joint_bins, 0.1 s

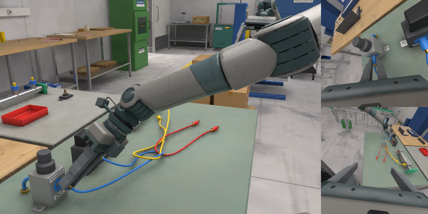R joints 38 37 -23 134 -87 85 -18, 440 -71 1149, 1 80 -60, 100 1 3, 128. L joints 54 71 -79 66 -139 40 26, 628 839 908, 45 54 -71, 16 -83 -53, 14. Torso joints 815. Camera 133 1232 1310, 48 -81 -33, -86 -51 0

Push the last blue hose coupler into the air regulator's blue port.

128 128 128 127 128 128 128 255 128 126 128 124 129 126 126 1 128
